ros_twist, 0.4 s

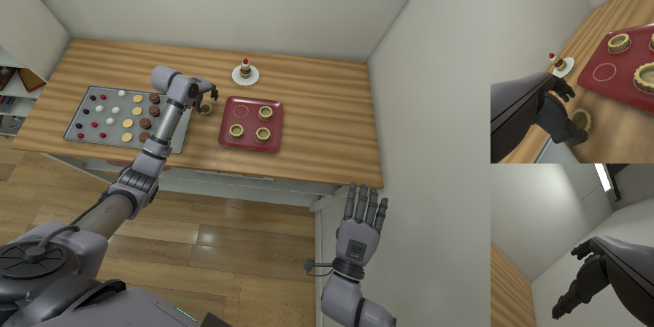R 416 -172 1003, 90 -2 -44, 42 30 86, 96, tips 15 -12 123, 26 105 124, 5 106 125, -16 106 122, -40 102 103. L 595 400 859, -1 0 -100, -98 18 1, 68, tips 15 -5 124, 24 -88 125, 5 -88 125, -11 -40 66, -27 -38 59. Base. Camera 209 26 1524, 32 17 -93, 46 -89 0

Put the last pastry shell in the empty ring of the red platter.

right_twist: {linear: {x: 0.000, y: 0.000, z: 0.000}, angular: {x: 0.00, y: 0.00, z: 0.00}}
right_gripper: {position: 0.096}
right_thumb: {thumb_x: 0.000, thumb_y: 0.000, thumb_z: 0.000}
right_index: {index_x: 0.000, index_y: 0.000, index_z: 0.000}
right_middle: {middle_x: 0.000, middle_y: 0.000, middle_z: 0.000}
right_ring: {ring_x: 0.000, ring_y: 0.000, ring_z: 0.000}
right_little: {little_x: 0.000, little_y: 0.000, little_z: 0.000}
left_twist: {linear: {x: -0.009, y: 0.022, z: -0.005}, angular: {x: 0.00, y: 0.00, z: 0.02}}
left_gripper: {position: 0.068}
left_thumb: {thumb_x: 0.000, thumb_y: 0.000, thumb_z: 0.000}
left_index: {index_x: 0.000, index_y: 0.000, index_z: 0.000}
left_middle: {middle_x: 0.000, middle_y: 0.000, middle_z: 0.000}
left_ring: {ring_x: 0.000, ring_y: 0.000, ring_z: 0.000}
left_little: {little_x: 0.000, little_y: 0.000, little_z: 0.000}
cmd_vel: {linear: {x: 0.000, y: 0.000}, angular: {z: 0.000}}
